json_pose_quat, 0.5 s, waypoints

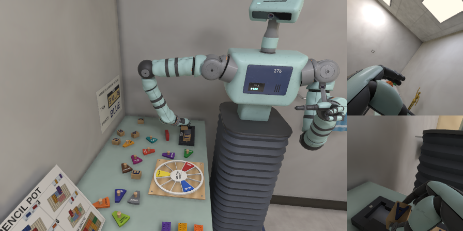R -161 -357 76, -64 1 -76, -9 99 9, 23, tips 13 15 104, 13 63 105, 5 38 53. L 456 8 480, 31 -95 4, -92 -31 -24, 81, tips 13 10 103, 18 -89 104, 3 -89 105. Base. Camera 1023 -324 710, -90 -8 -43, -10 99 3
{"right": {"position": [-0.161, -0.357, 0.076], "rotation": [0.342, 0.058, -0.937, -0.029], "gripper": 0.023, "thumb": [0.013, 0.015, 0.104], "index": [0.013, 0.063, 0.105], "middle": [0.005, 0.038, 0.053]}, "left": {"position": [0.456, 0.008, 0.480], "rotation": [0.347, 0.509, -0.473, 0.630], "gripper": 0.081, "thumb": [0.013, 0.010, 0.103], "index": [0.018, -0.089, 0.104], "middle": [0.003, -0.089, 0.105]}, "base": [0.000, 0.000, 0.000]}

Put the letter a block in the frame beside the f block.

{"right": {"position": [-0.154, -0.336, 0.063], "rotation": [0.339, 0.019, -0.940, -0.045], "gripper": 0.008, "thumb": [0.014, 0.032, 0.101], "index": [0.014, 0.047, 0.102], "middle": [0.005, 0.037, 0.053]}}
